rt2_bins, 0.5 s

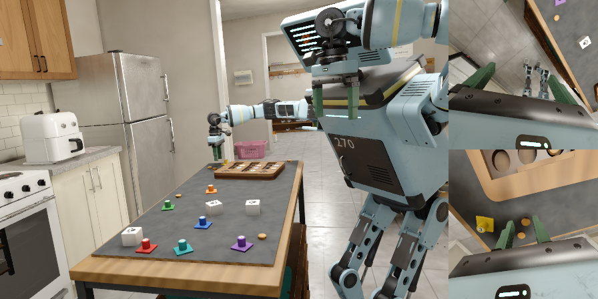R 380 -700 916, -1 0 -100, 73 69 0, 38. L 422 264 1188, 0 0 -100, 0 -100 0, 110. Base. Camera 980 917 1275, -36 -91 -18, -92 38 -10

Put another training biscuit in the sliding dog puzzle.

0 140 117 126 128 128 128 167 128 128 128 128 128 128 0 128 128 128
